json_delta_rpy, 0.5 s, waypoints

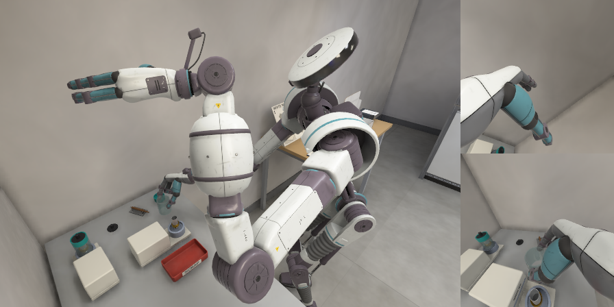R 727 94 169, 45 46 -76, 72 -69 1, 33, tips 21 21 153, 22 95 155, 9 54 80. L 693 344 766, 87 -47 -15, -48 -87 -7, 119, tips 21 14 152, 30 -130 154, 6 -130 154. Base. Camera 390 896 923, 4 -84 -53, -100 -3 -2

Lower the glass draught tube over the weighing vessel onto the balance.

{"right": {"position": {"x": -17.7, "y": 18.9, "z": 10.6}, "rotation": {"roll": 0.0, "pitch": 0.5, "yaw": -1.5}, "grip": 0.15, "thumb": {"thumb_x": 1.0, "thumb_y": 10.5, "thumb_z": -1.1}, "index": {"index_x": 1.2, "index_y": -9.7, "index_z": -1.0}, "middle": {"middle_x": 0.0, "middle_y": 0.7, "middle_z": -1.1}}, "left": {"position": {"x": -0.1, "y": 0.9, "z": -0.2}}}
